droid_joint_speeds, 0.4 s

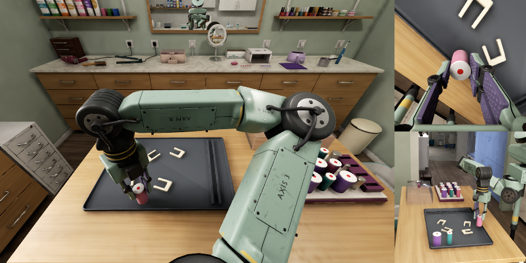R joints 41 111 -65 134 -58 92 52, 475 167 80, 0 0 -100, 72 -69 0, 30. Torso joints 592. Base. Camera 242 1 473, 78 1 -63, 1 -100 0

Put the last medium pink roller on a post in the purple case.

[0.30, -0.01, 0.52, -0.23, 0.34, 0.45, -0.24, 0.83, -0.001, 0.000, 0.000, 0.000]
